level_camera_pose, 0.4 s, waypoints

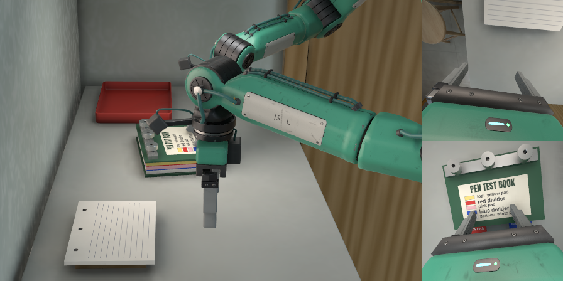R -20 616 1490, -39 92 -8, -21 0 98, 80. L 15 547 1031, 0 100 0, 4 0 100, 110. Base. Camera 668, 1 39 92, 100 -3 0
R495654623461592492479500598080 L504637508500600500504500600110 B500500500

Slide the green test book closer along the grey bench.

R495651623463593492479500598080
